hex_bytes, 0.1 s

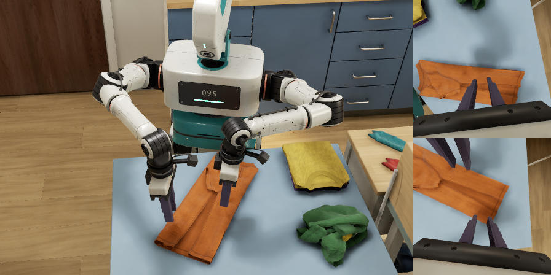R -83 1116 949, 11 99 -1, -14 0 -99, 30. L 73 1117 1008, -7 100 1, -14 0 -99, 30. Base. Camera 2037, 1 66 75, 100 -2 0

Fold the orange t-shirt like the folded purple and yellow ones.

7DF7FB82B7F1804875BDF7E68E883480F7FC85CBE2800800800
